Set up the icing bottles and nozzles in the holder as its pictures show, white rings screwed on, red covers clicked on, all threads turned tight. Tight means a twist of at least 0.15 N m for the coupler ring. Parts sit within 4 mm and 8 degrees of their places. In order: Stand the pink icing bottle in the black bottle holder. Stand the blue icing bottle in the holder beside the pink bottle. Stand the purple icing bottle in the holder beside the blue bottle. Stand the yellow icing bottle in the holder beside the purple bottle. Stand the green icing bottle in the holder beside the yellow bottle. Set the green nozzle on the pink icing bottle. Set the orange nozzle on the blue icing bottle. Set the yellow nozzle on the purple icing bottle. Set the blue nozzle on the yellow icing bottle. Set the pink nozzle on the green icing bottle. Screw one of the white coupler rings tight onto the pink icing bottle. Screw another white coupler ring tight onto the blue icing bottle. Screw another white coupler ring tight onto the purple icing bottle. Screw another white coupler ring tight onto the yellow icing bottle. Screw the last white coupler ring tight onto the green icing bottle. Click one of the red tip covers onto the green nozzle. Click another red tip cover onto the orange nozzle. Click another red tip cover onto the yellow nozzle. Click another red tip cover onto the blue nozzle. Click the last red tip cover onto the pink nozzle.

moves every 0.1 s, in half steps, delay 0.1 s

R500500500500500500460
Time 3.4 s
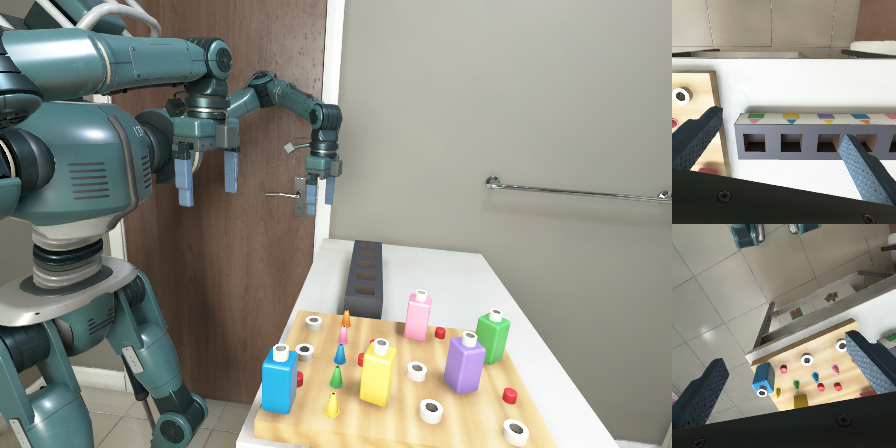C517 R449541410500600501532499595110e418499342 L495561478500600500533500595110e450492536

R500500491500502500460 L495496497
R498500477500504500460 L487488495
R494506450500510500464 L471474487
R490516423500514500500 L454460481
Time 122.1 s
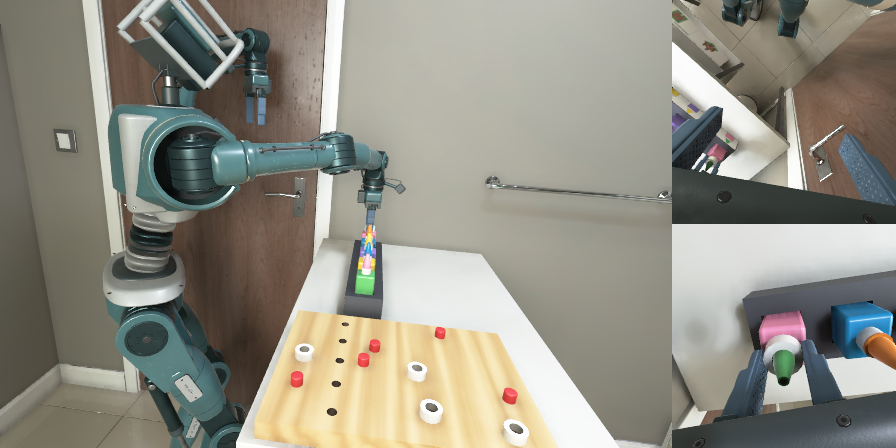C517 R533591539500600501481501402033e503526470 L443516538500600500455500589110e383471582

R502500496500618500500
R502500496500618500500
R499500497500612500500
R498500499500574500500
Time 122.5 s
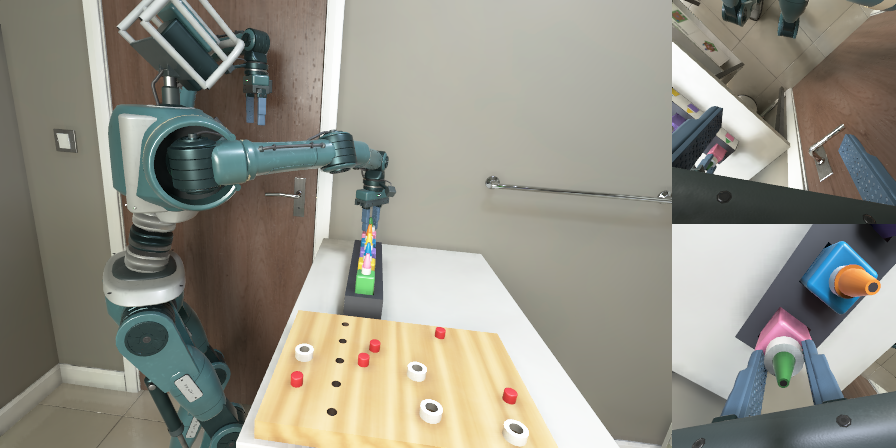C517 R534591539500600501415501447034e503525470 L443516538500600500455500589110e383471582

hold
hold
hold
R498500499499506502512
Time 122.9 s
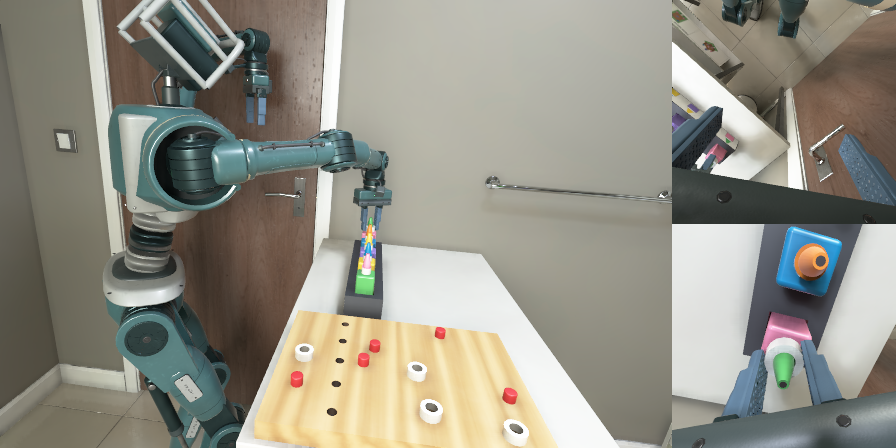C517 R534591539501600501406501465032e503524471 L443516538500600500455500589110e383471582

hold
hold
R499500502
R499492502501496498500
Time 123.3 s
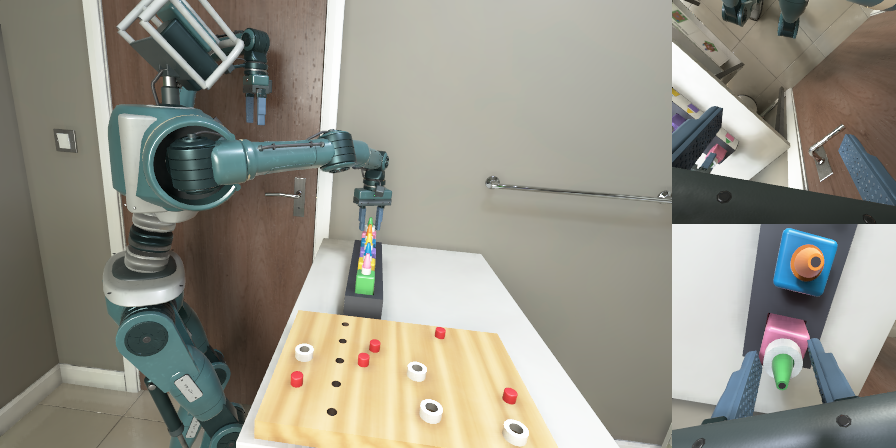C517 R534591539500600501406500467045e503525471 L443516537500600500455500589110e383471582

R500476500500488500500
R499456493500478500500
R496440482500470500500
R490440463500464500500
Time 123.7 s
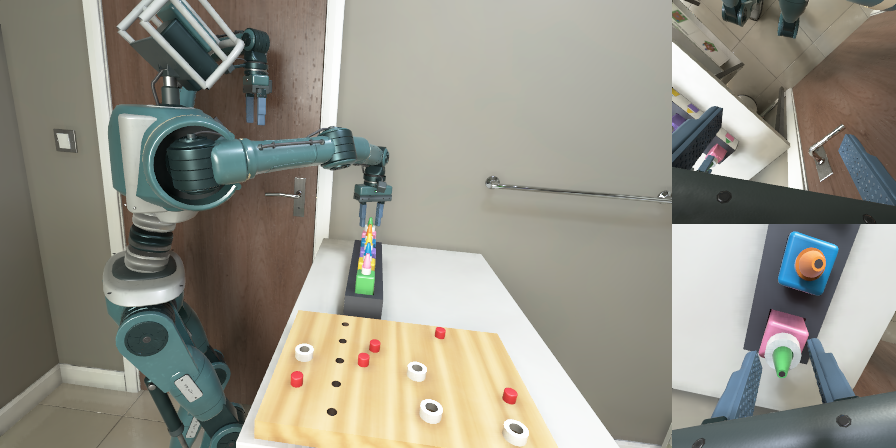C517 R534586538500600501409500459045e503522470 L443516537500600500455500589110e383471582

R484454447500462500500
R480474434499462502500
R479488426499462502500
R478498426499460502504
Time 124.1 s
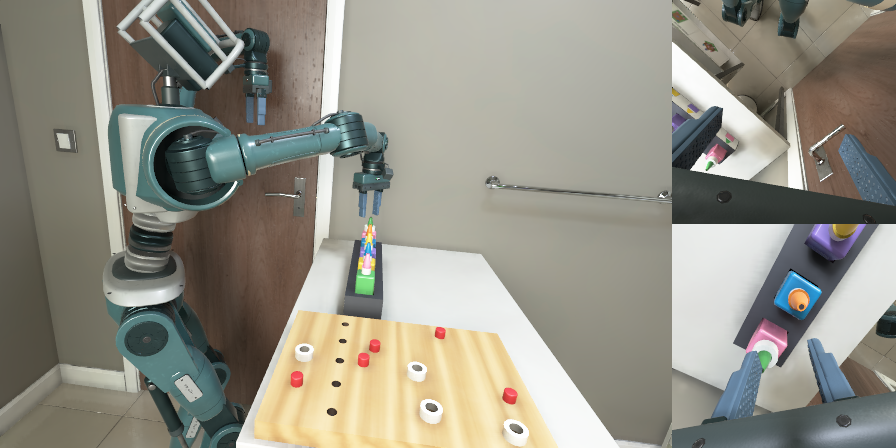C517 R530576526500600501425501434045e509512452 L443516537500600500455500589110e383471582

R478506426500460500500
R479510426500462500500
R478512426497462501500
R478512426497462501500
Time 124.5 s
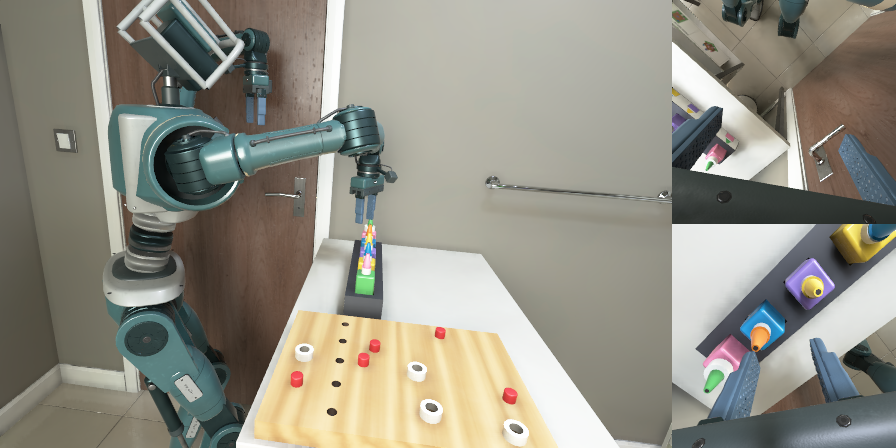C517 R525578510500600501447501415049e512511435 L443516537500600500455500589110e383471582

R478512426499462502500
R479514426499462502500
R479514426499462502500
R478514426498462499500
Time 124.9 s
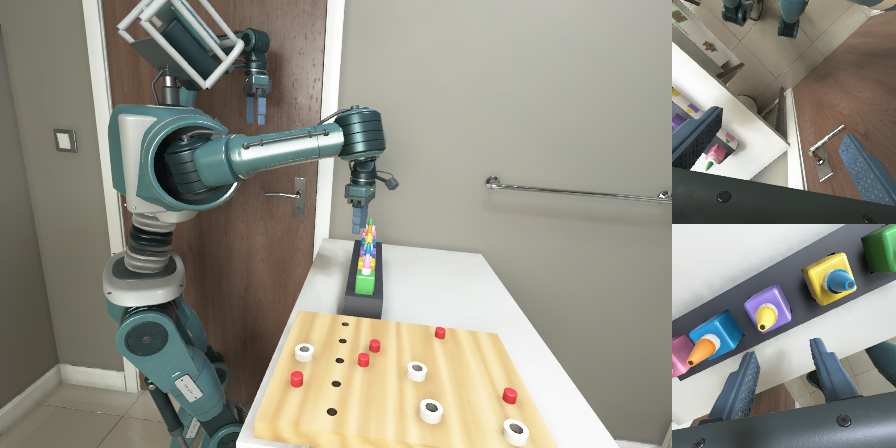C517 R521580494500600501473501404049e512512419 L443516537500600500455500589110e383471582

R478514426498462499500
R478514426498462499500
R480512425499462502500e478506428
R479512426499462502500
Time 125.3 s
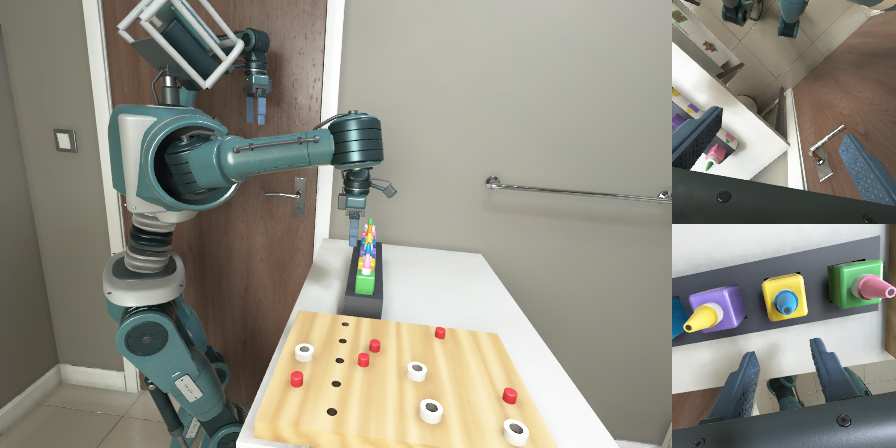C517 R516583479501600500501500400049e508514403 L443516537500600500455500589110e383471582

R479512426500462500500
R478514426498462499500
R478514426498462499500
R478514426499462502500
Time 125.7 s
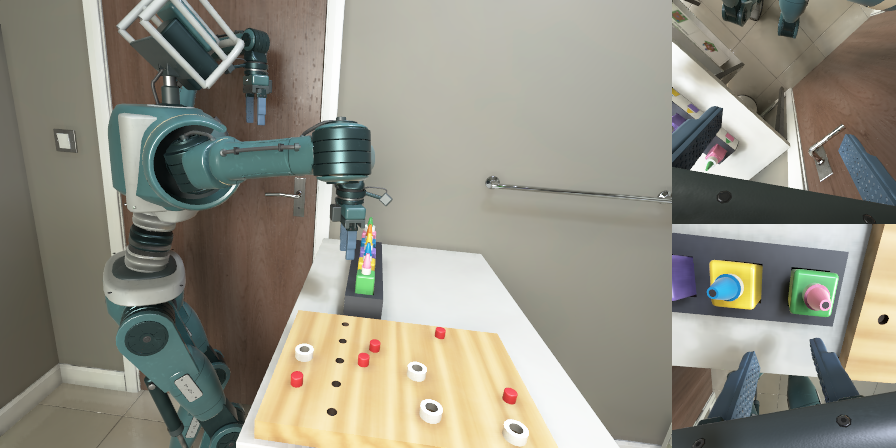C517 R512586463501600500529500404049e501518387 L443516537500600500455500589110e383471582

R478512426499462502500
R478512426499462502500
R478514426498462499500
R478514424498462499500
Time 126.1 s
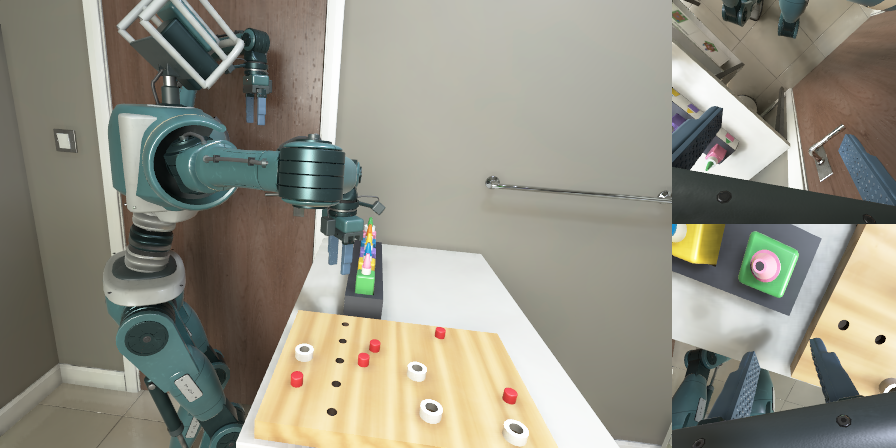C517 R507589447501600501554500416049e489525372 L443516537500600500455500589110e383471582

R478514424499462502500
R478512426499462502500
R478514426499462502500
R478514426500462500500e407546461
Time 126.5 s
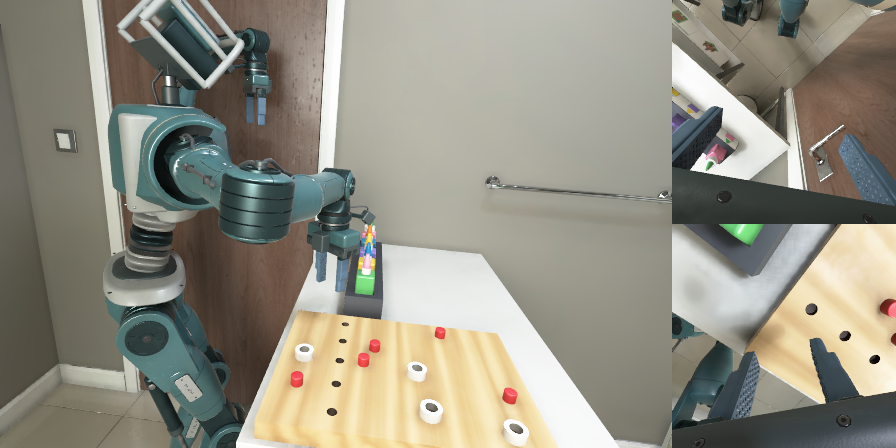C517 R503591433501600501573500431049e476531362 L443516537500600500455500589110e383471582

R478514426500462500500e401546465
R477516427499460502500e402542472
R478520426497460501500
R477526430499462502500
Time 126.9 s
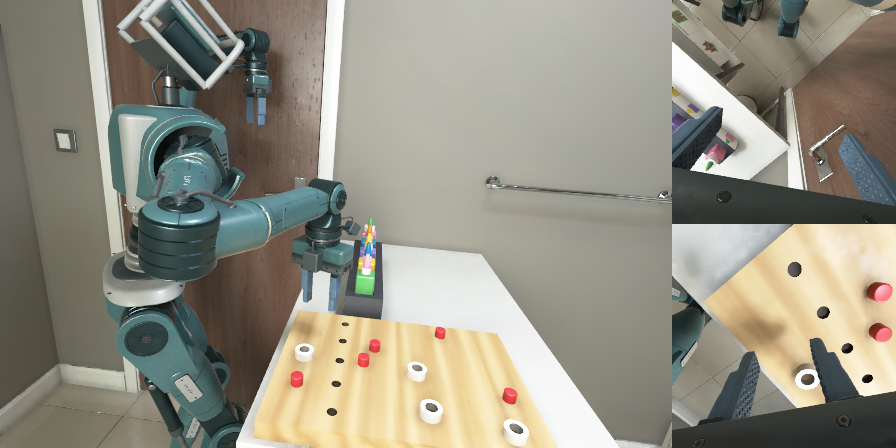C517 R498595416500600502591500458049e451542354 L442516537500600500455500589110e383471582

R479532431499462502500
R484536444500464500500
R489536465500472500500e459508501
R495526484500482500500
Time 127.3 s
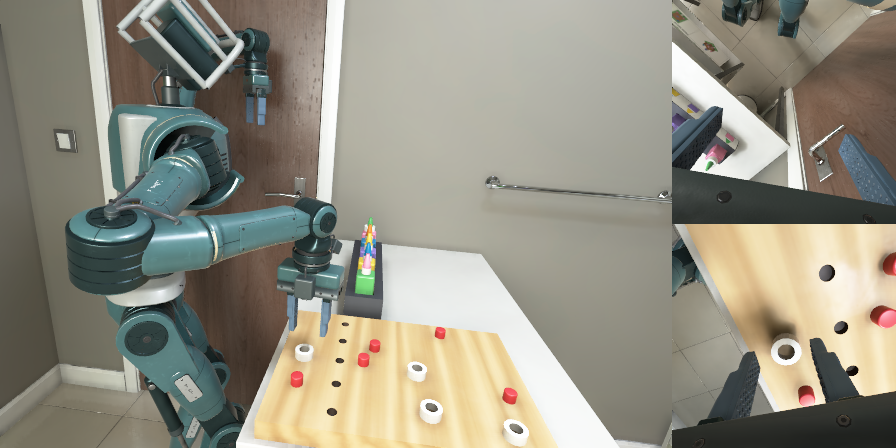C517 R494602403500600502598500482049e436544353 L442516537500600500455500589110e383471582

R501512494
R501504498
hold
hold
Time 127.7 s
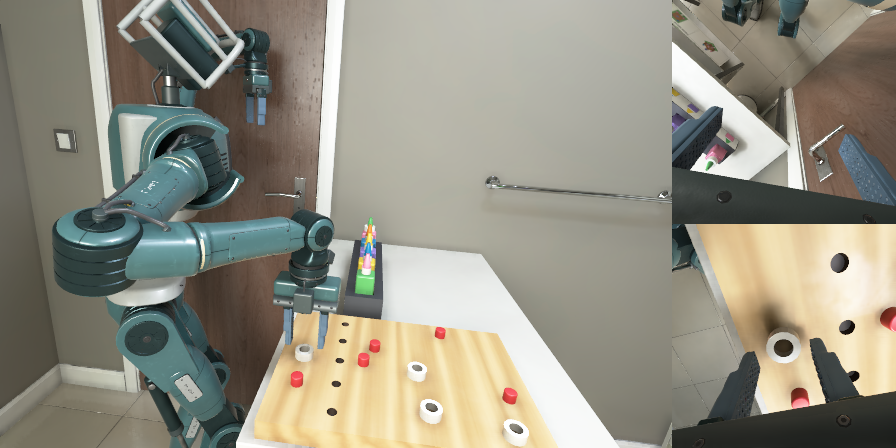C517 R494604402500600502599500487049e436544353 L443516537500600500455500589110e383471582

R499512502
R498524504498500499500
R499528502
R500524500
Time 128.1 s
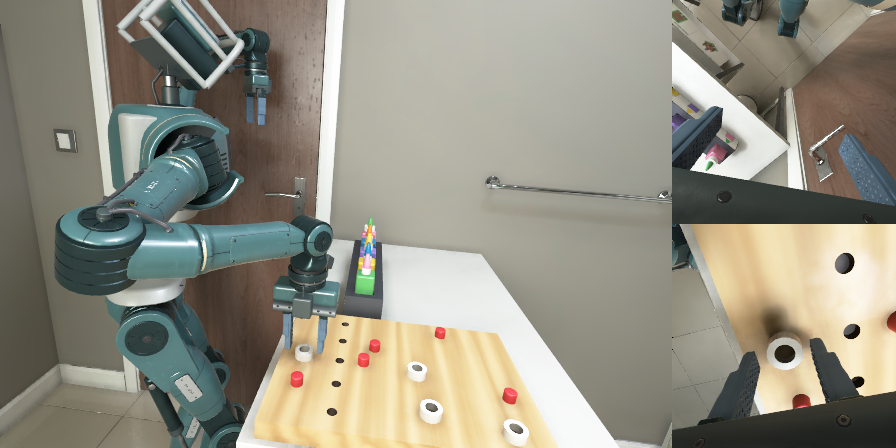C517 R494608402501600501599500487049e436544353 L443516537500600500455500589110e383471582

R500514500
hold
R500500500
R500500500500500500478
hold
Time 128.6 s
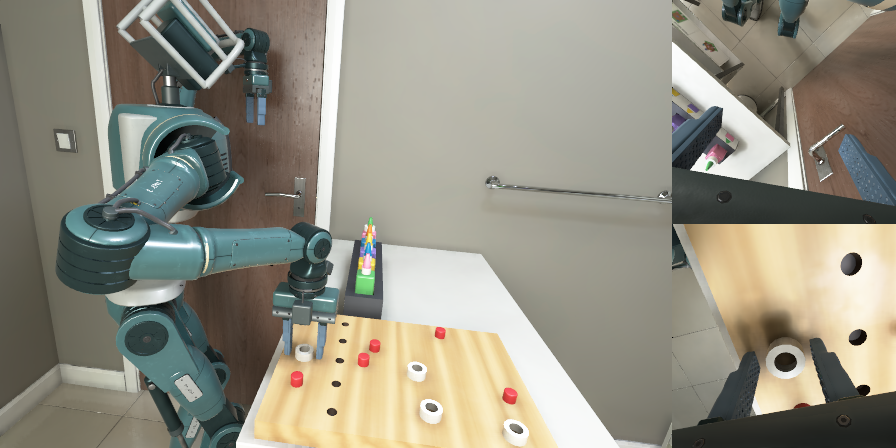C517 R494610402501600501599500487049e437543353 L443516537500600500455500589110e383471582

hold
hold
hold
hold
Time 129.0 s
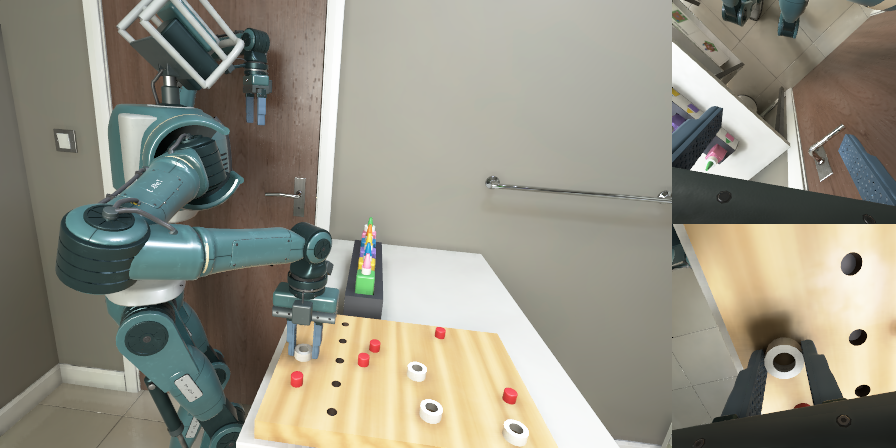C517 R494610402501600501599500487033e437543353 L443516537500600500455500589110e383471582

R500500500500500500492
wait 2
R502484501500490500500
R503466504500480500500e500500500
R504452513499472502500e512502499
R508446524499466502500
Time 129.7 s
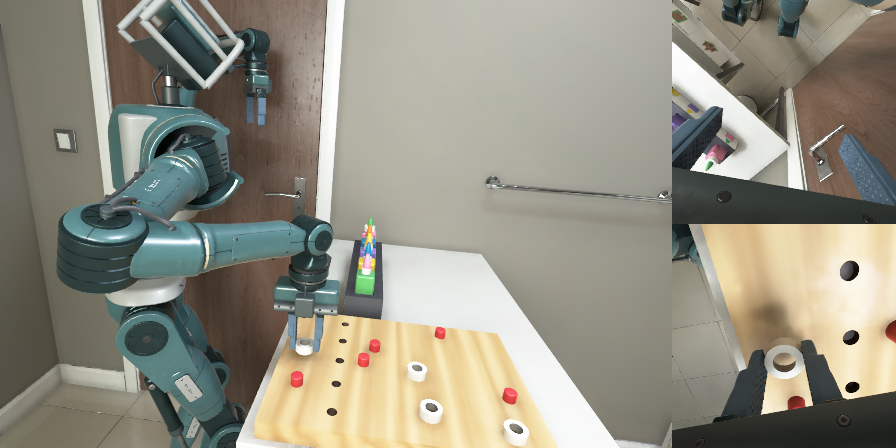C517 R494604403501600501600499500033e438543353 L442516537500600500455500589110e383471582

R513448536500462500500
R515454546500462500500
R518462552500462500500
R520468557500462500500
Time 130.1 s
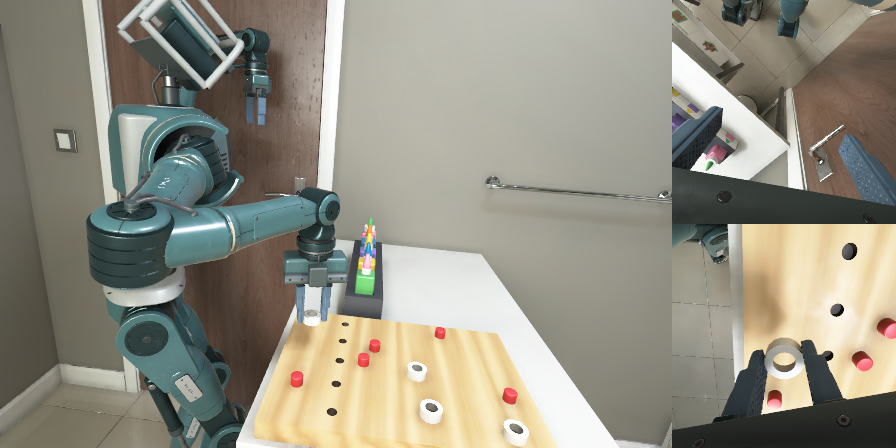C517 R497594412500600501596499527033e449540353 L442516537500600500455500589110e383471582

R521476560500462500500
R520480562500462500500
R522484563500462500500
R522486563502462501500
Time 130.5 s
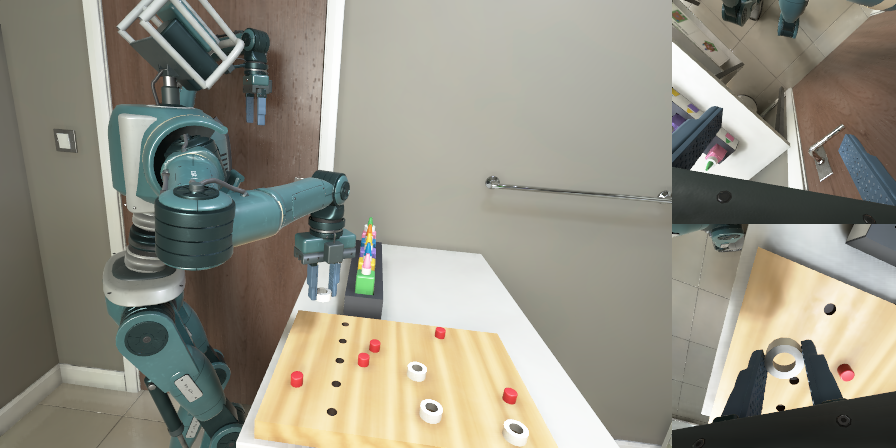C517 R501590425500600500585500553033e467535358 L443516537500600500455500589110e383471582

R521486565502462501500
R521486565500462500500
R523488566500462500500
R521488565500460500500
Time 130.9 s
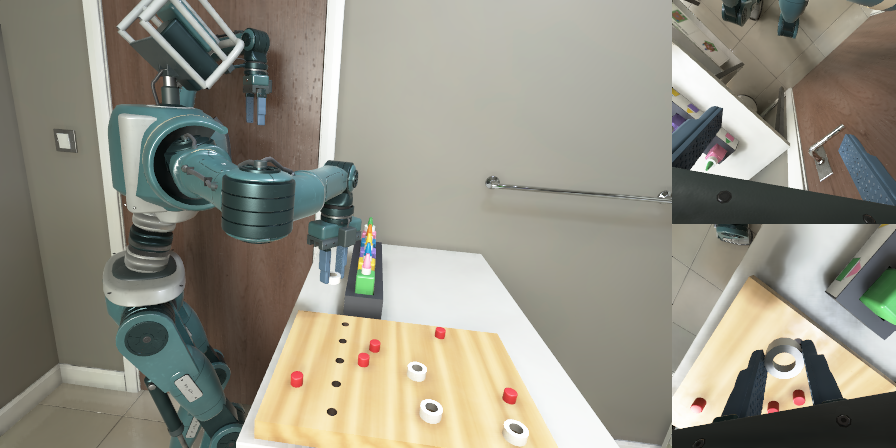C517 R505587437500600500569500572033e479530364 L443516537500600500455500589110e383471582

R520488562500462500500e560466553
R522488563501462498500e554468552
R522488563501462498500e549468554
R519488564502462501500e545476557
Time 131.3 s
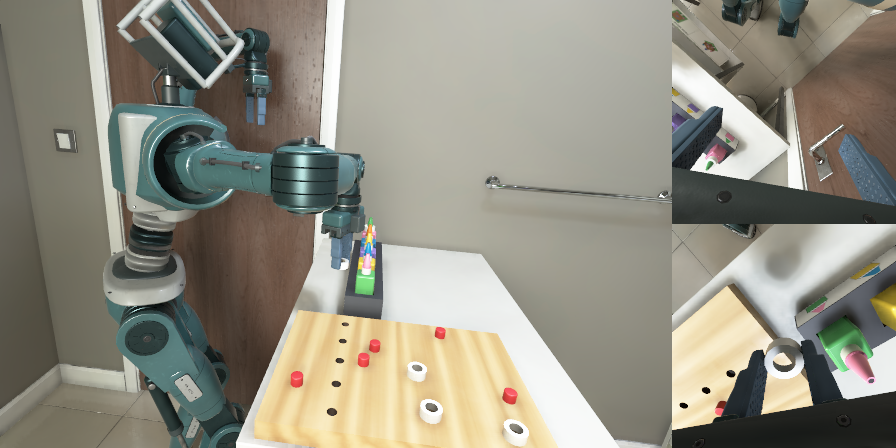C517 R510584452500600500543500590033e495522378 L443516537500600500455500589110e383471582

R521486565500462500500
R521488565500462500500
R522488563500462500500
R522486563502462501500
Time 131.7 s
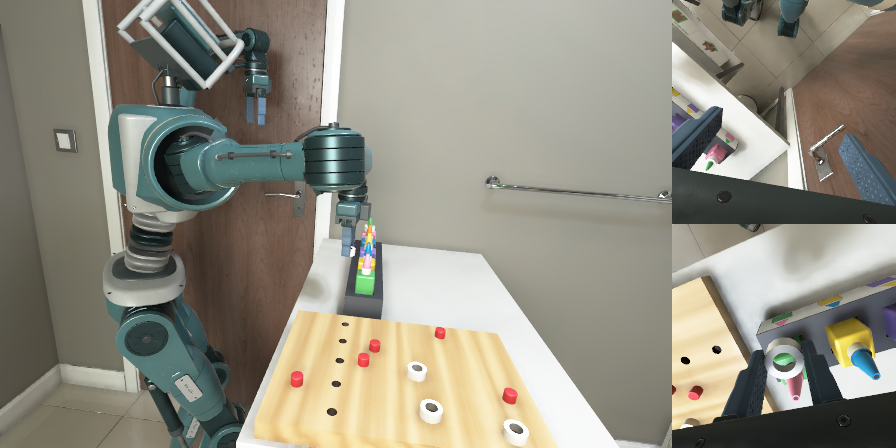C517 R514581465500600500516500599033e504518391 L443516537500600500455500589110e383471582

R520488562500462500500
R519488564500462500500
R522488563500462500500
R522486563503462499500
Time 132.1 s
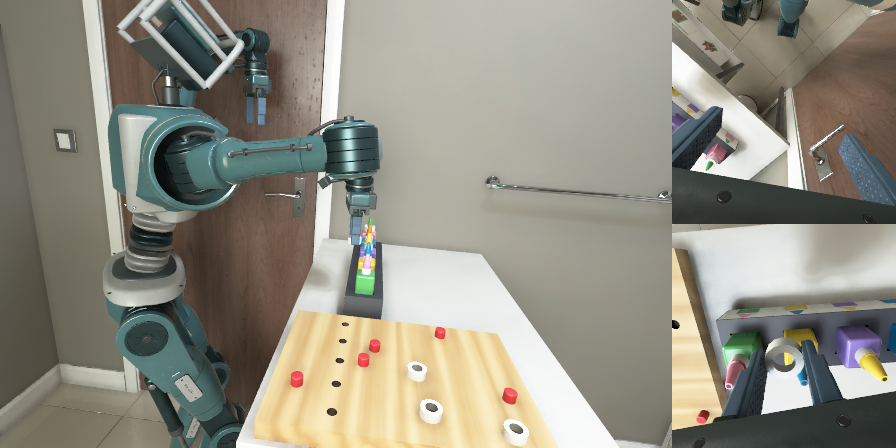C517 R519579479500600500488500599033e509516405 L443516537500600500455500589110e383471582

R520488562501462498500
R519488564500462500500e514492561
R521488565500462500500e511490566
R522488563500462500500
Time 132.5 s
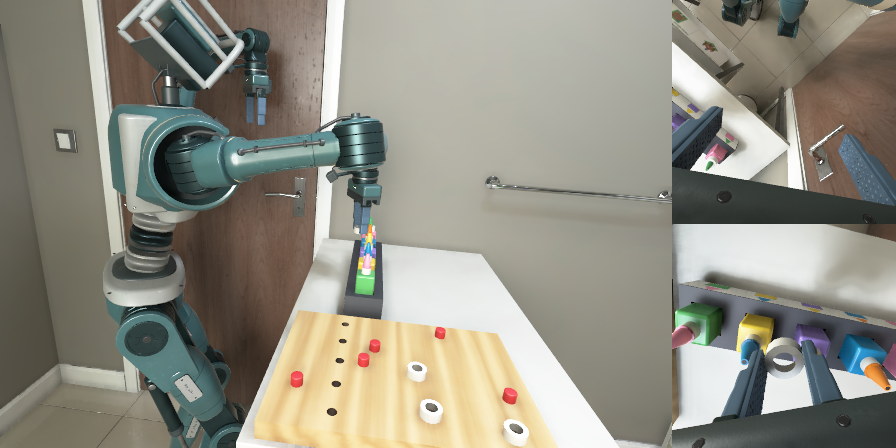C517 R523576492500600500461499592033e512514418 L443516537500600500455500589110e383471582

R522490563500462500500
R520490562500462500500
R519492564501462498500
R521496565501462498500
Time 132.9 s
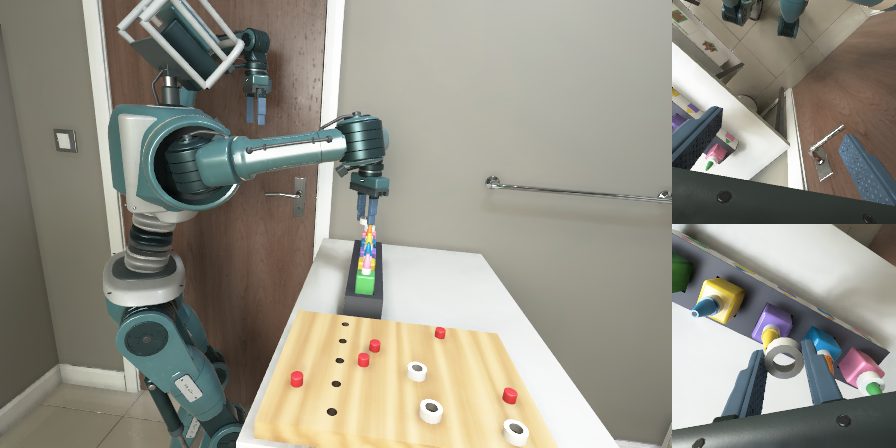C517 R527574504500600500440500580033e513514428 L443516537500600500455500589110e383471582

R522504563500462500500
R519510559502462501500
R513520545502468501500
R509524527501476498500
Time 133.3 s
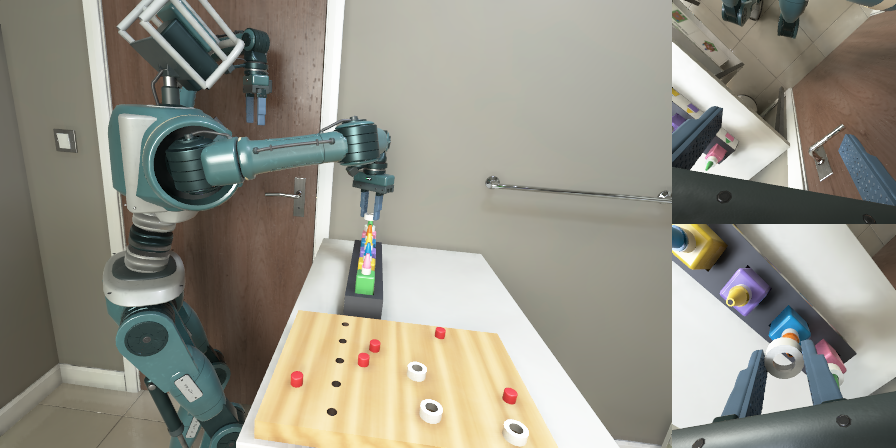C517 R531576518499600501419499558033e512518444 L443516538500600500455500589110e383471582

R505518512501486498500
hold
hold
hold
R499514497500496500500
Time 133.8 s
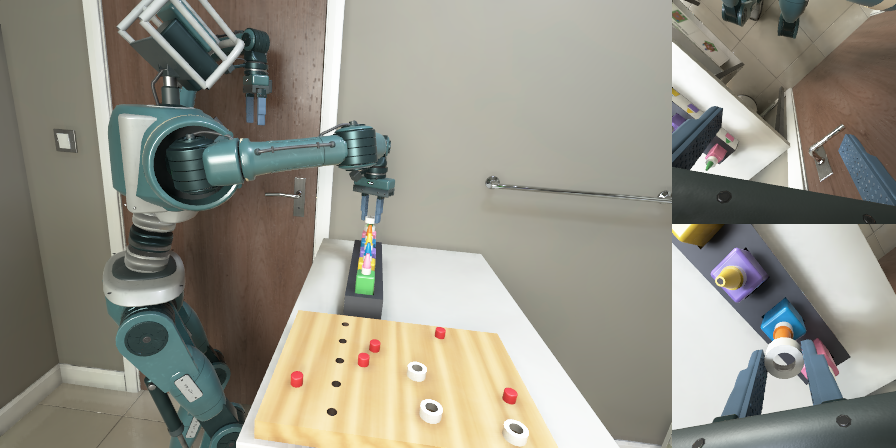C517 R532578519500600502415499553033e512519446 L443516537500600500455500589110e383471582

R500530496500490500500
R499544497499486502500
R501548498500484500500
R500540500500486500500
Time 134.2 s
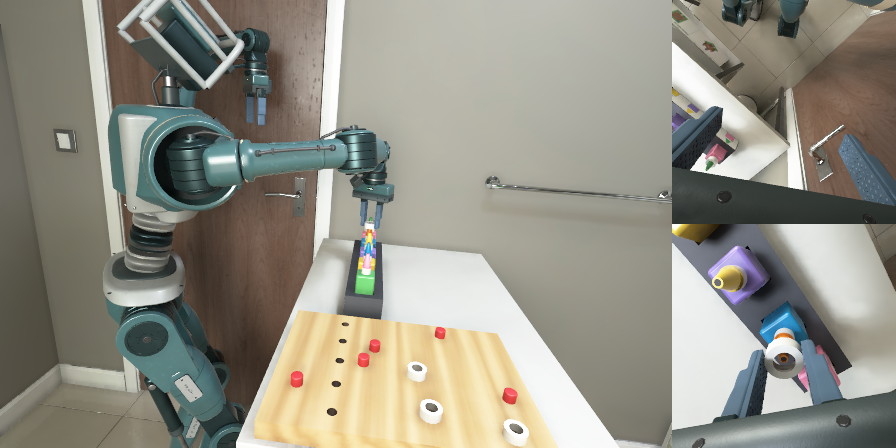C517 R531585519499600501411499547033e513523446 L443516537500600500455500589110e383471582

R498528499499498502500
R500512500500542500500
R500504500498586499500e498492504
R499504502500610500500
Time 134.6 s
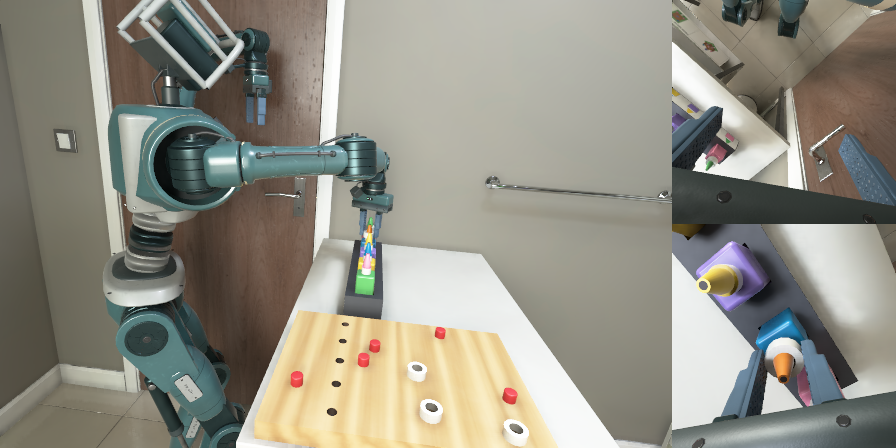C517 R531589519499600501420499560033e513524446 L442516537500600500455500589110e383471582

R500504500500614500500
R500504500500612500500
R500504500498612499500e497490505
R500504500498614499500
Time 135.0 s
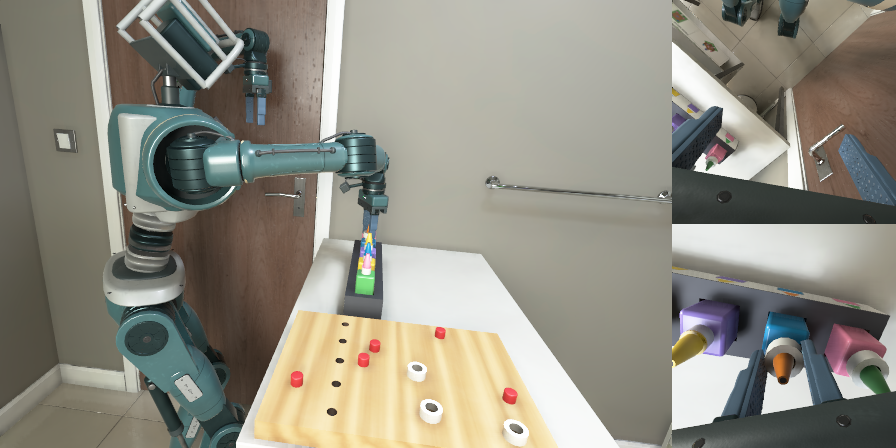C517 R531590519499600501479499598033e513523446 L442516537500600500455500589110e383471582

R500504500500614500500
R500504500500614500500
R500504500500612500500
R500504500498614499500e496486507
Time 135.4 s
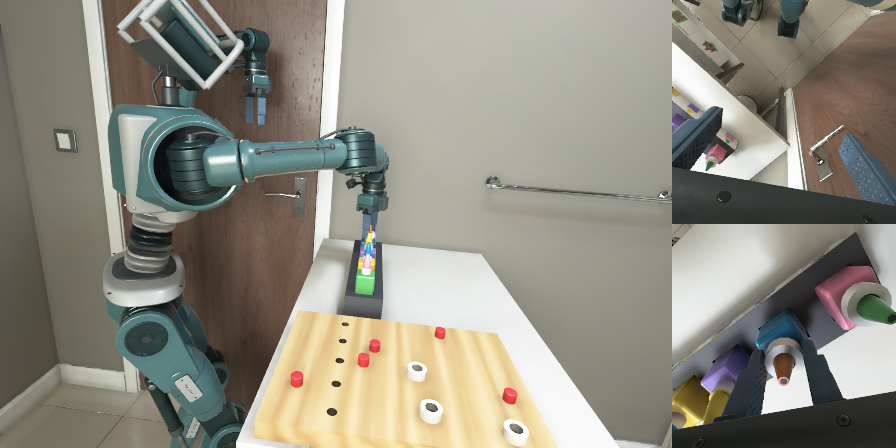C517 R531590519500600501557499582033e512522447 L442516537500600500455500589110e383471582

R500504500499614502500
R500504500499614502500
R500504500500612500500
R500504500500612500500
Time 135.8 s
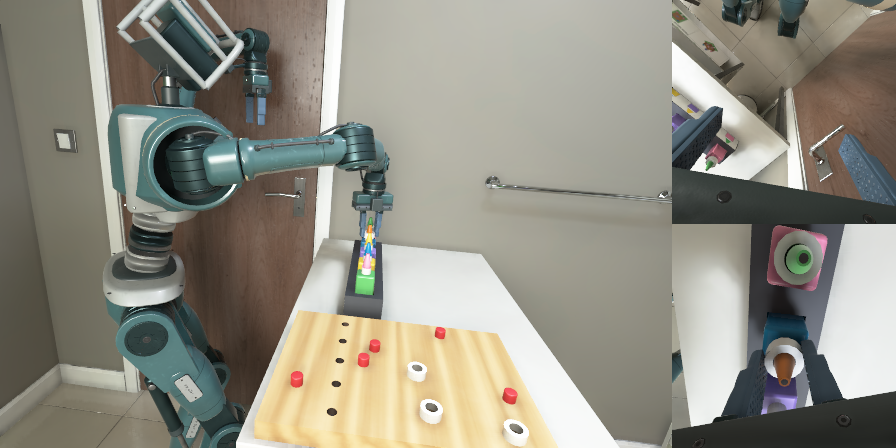C517 R532590519500600501600500503033e512519448 L442516537500600500455500589110e383471582

R500504500500614500500
R498502499499614502500e496486507
R498502499499614502500
R498502499500612500500
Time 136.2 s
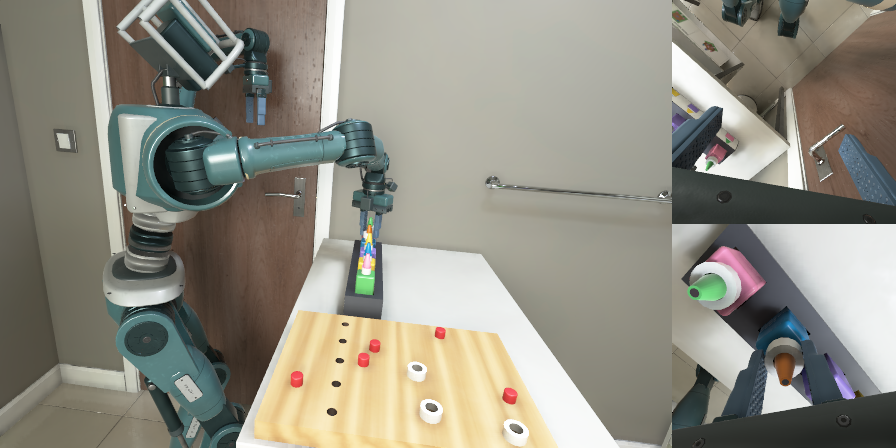C517 R532590519500600501577501436033e511517449 L442516537500600500455500589110e383471582

R498502499500612500500
R498502499500614500500
R500504500500614500500e495484511
R498502499500612500500
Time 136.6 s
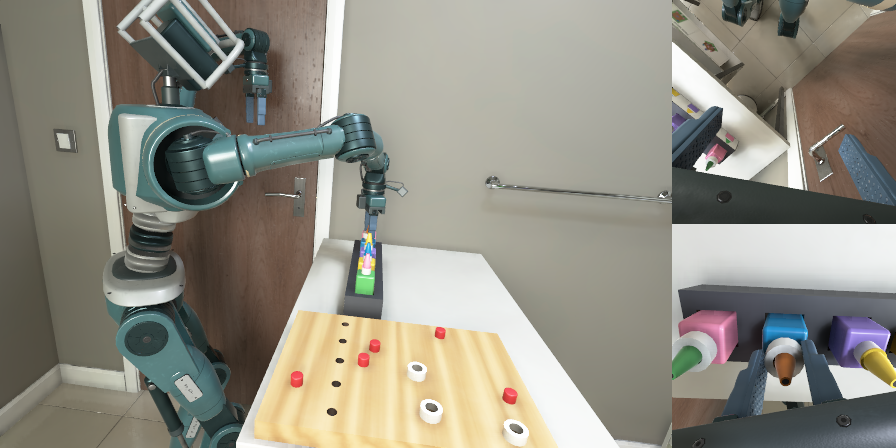C517 R532590519500600501506501400033e511515449 L443516537500600500455500589110e383471582

R498502499500612500500
R497502501500612500500
R499502502499614502500
R499502502500614500500e491482513
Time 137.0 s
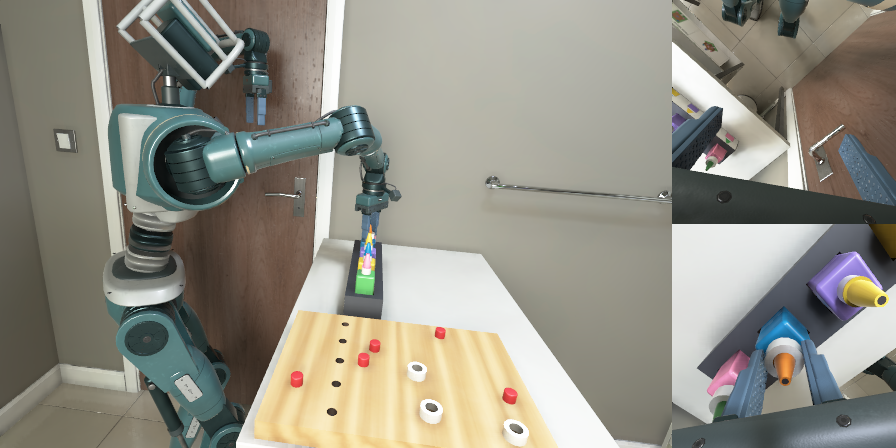C517 R532590519500600501424500435033e509510451 L443516537500600500455500589110e383471582

R497502501500606500500
R498502499500568500500
R500502500
hold
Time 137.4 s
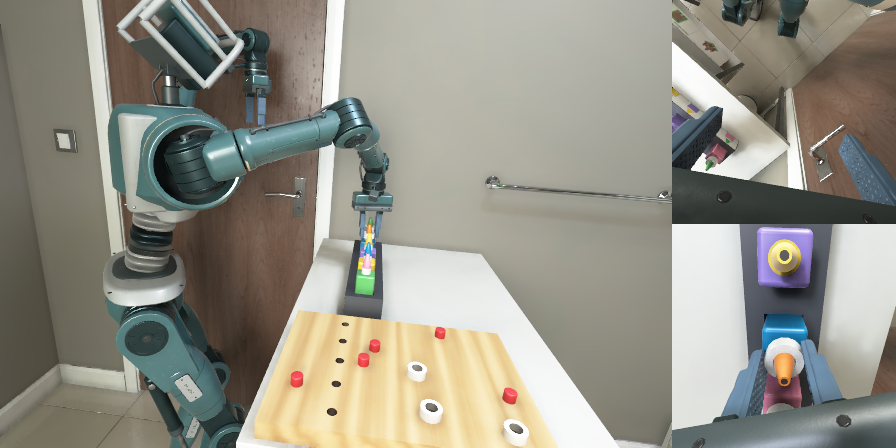C517 R532590519500600501400500490033e508508453 L442516537500600500455500589110e383471582

hold
R499502502500500500511
hold
hold
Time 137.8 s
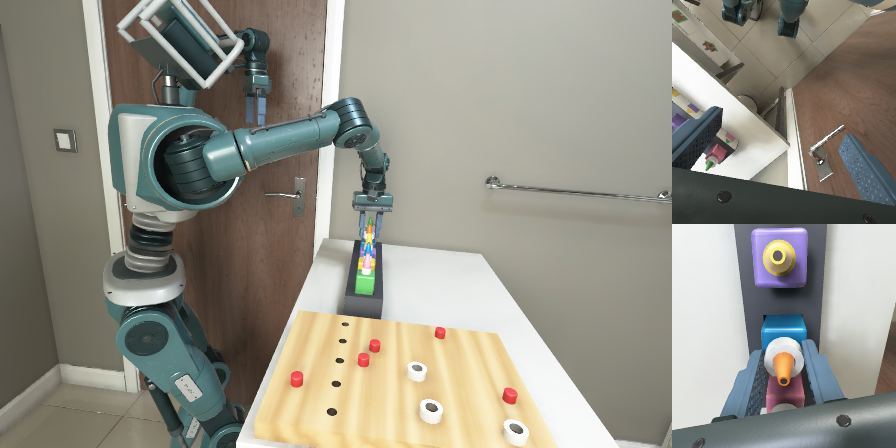C517 R531591519499600501400499491043e508508453 L443516537500600500455500589110e383471582

hold
R500500500500492500500
R500500500500454500500
R501500498500414500500
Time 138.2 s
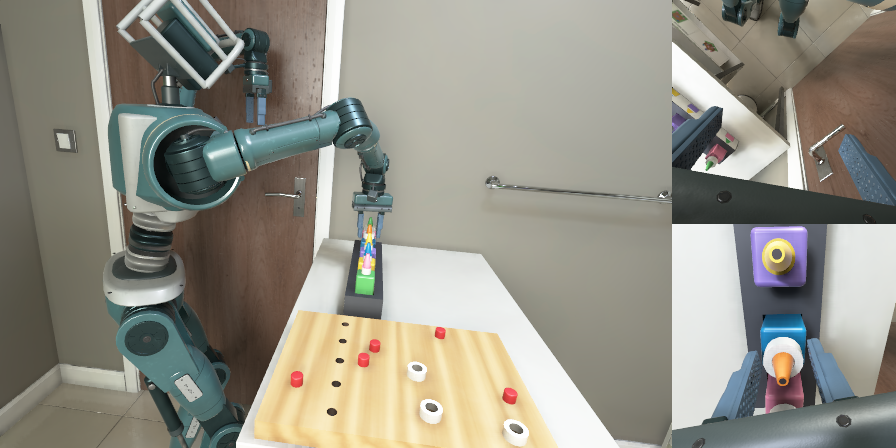C517 R531591519499600501401500485044e508509453 L443516537500600500455500589110e383471582

R501500498500394500500
R500500500500388500500
R500500500500388500500
R502500501500388500500
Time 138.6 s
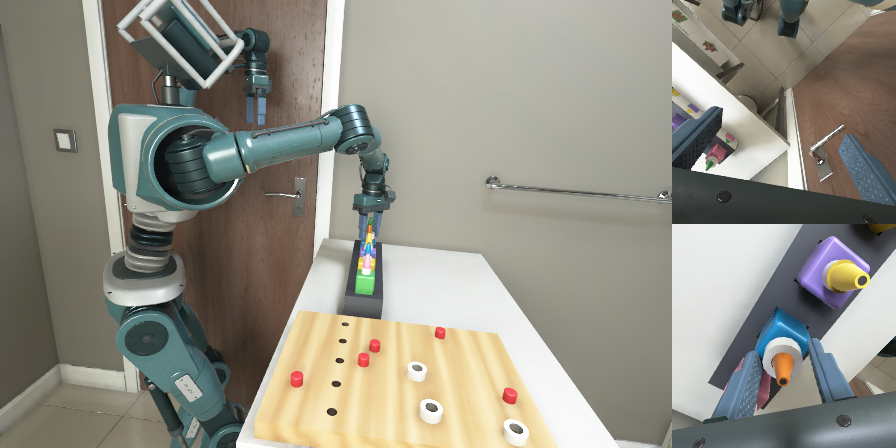C517 R531591519500600501431500427044e509511451 L443516537500600500455500589110e383471582

R501500498500388500500
R500500500500388500500
R500500500499388502500
R502500501499390502500
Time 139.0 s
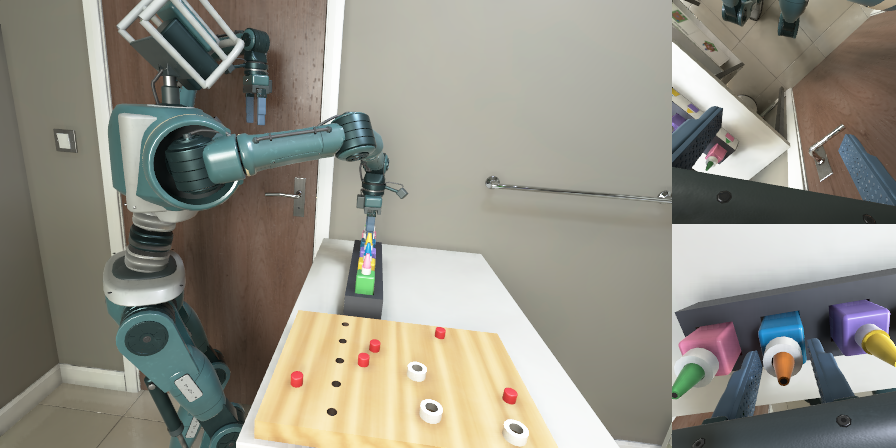C517 R531591519500600501516501401044e511515449 L443516537500600500455500589110e383471582

R500500500502388501500e503508495
R498500499502388501500
R500498500500390500500
R502500501500390500500
